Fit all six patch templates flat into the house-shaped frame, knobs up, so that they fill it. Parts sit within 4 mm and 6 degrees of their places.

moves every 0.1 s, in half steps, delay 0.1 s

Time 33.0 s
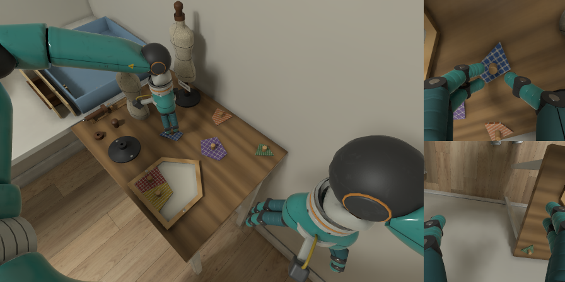C555 R537605271500600500416500554126t500425646i512574647m488574647e593558223 L472643363500600500468500595025t500522646i512480646m488480646e405562336

L502524500i500504500m500504500
L502530502t500494500i500505500m500505500
L500526502t500494500i500505500m500506500e508502503
L500516500t500495500i500505500m500505500
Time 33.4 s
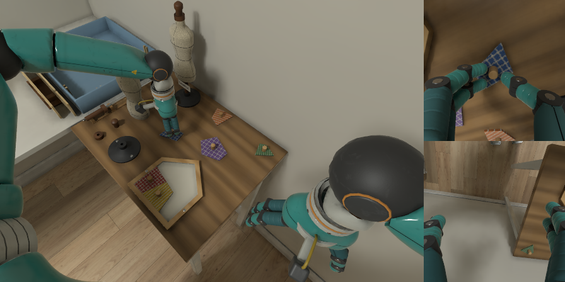C555 R537605271500600500416500554126t500425646i512574647m488574647e593558223 L472649364500600500468500595015t500516646i512483646m488484647e407563337

L500506500t500495500i500505500m500505500
Lt500495500i500505500m500506500
Lt500495500i500505500m500505500
L500500500t500499499i500501499m500501499
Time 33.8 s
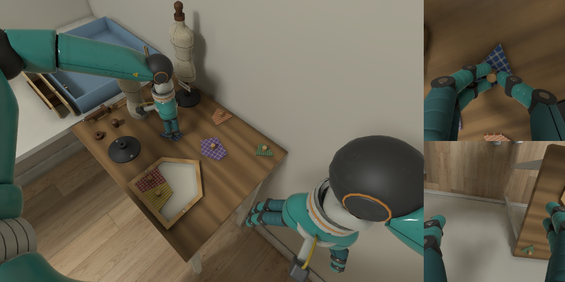C555 R537605271500600500416500554126t500425646i512574647m488574647e593558223 L472650364500600500468500595005t500511646i512488647m488489647e408563337

Lt500496498i500503498m500503498
L500490500t500493496i500505497m500505497
L500476500t500491496i500507498m500506498
L500460496500502500500i500506498m500506498
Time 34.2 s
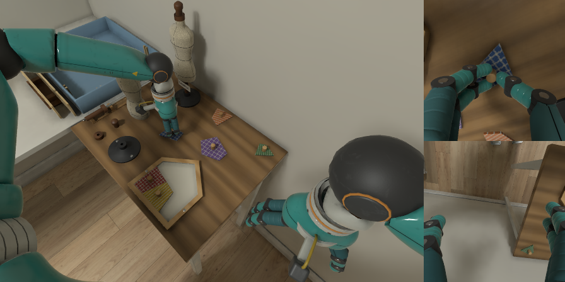C555 R537605271500600500416500554126t500425646i512574647m488574647e593558223 L472648364500600500468500595003t500510645i512489646m488490646e407563337

L501452490500508500500
L503462473500522500500
L505480455500536500500
L508492431500556500500
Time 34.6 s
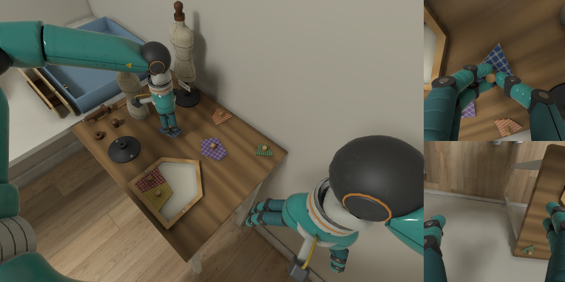C555 R537605271500600500416500554126t500425646i512574647m488574647e593558223 L472641361500600500476500597002t500509645i512489646m488491646e405560335

L511498408500574500500
L512500396500584500500e497490494
L514498392500588500500e505486495
L513498390500590500500e514488498
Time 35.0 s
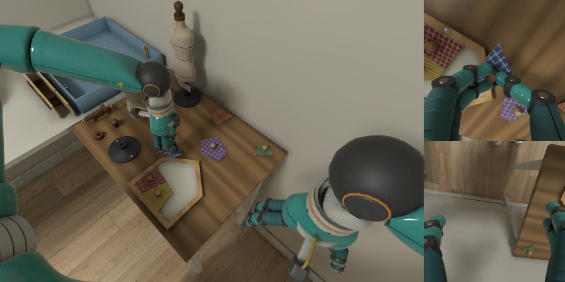C555 R537605271500600500416500554126t500425646i512574647m488574647e593558223 L474640339500600500535500594002t500509645i512489646m488491646e402558334

L513500390500590500500e522490501
L511500390500588500500e532486500
L510500396498584500500
L510502410498572500500
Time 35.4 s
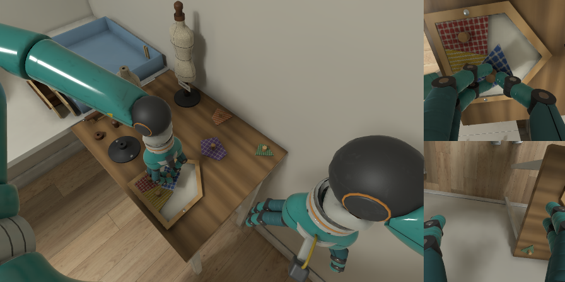C555 R537605271500600500416500554126t500425646i512574647m488574647e593558223 L476639315500600501586499551002t500509645i512489646m488491646e407555333

L508508431498556500500
L507518455500536500500
L503526475500518500500
L501524490498506500500
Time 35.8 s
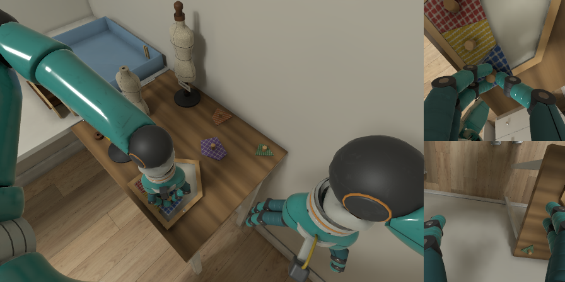C555 R537605271500600500416500554126t500425646i512574647m488574647e593558223 L478641302500600501598500517002t500509645i512489646m488491646e416555335

L500516498
L500508502
hold
hold
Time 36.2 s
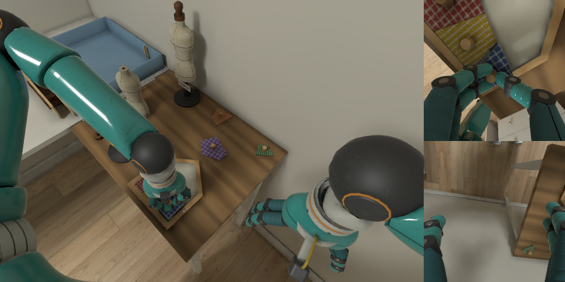C555 R537605271500600500416500554126t500425646i512574647m488574647e593558223 L478645301500600500599500514002t500509645i512489646m488491646e418557336

hold
L498500500500502500500
L498500500500504500500
L498504498500504500500
L500506498500504500500
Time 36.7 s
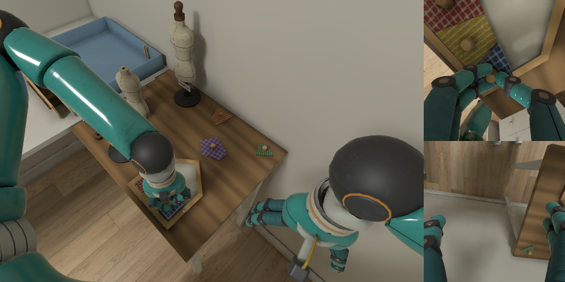C555 R537605271500600500416500554126t500425646i512574647m488574647e593558223 L478645301500600500599500513002t500509645i512489646m488491646e418557336

L500512500
L500516500
L500514500e508500501
L500510500
